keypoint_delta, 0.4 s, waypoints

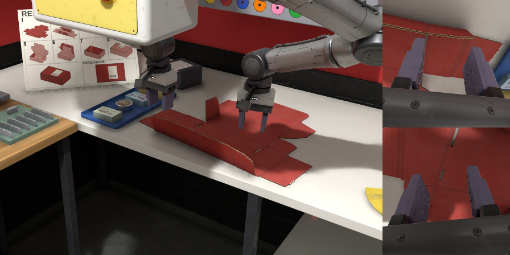R 182 587 1202, -4 100 0, -97 -4 24, 48. L -76 583 1324, 3 100 1, -78 2 62, 48. Camera 701, 1 45 89, 100 -3 0

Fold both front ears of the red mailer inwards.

R493500455490501480531500548 L475507503497502474527494550
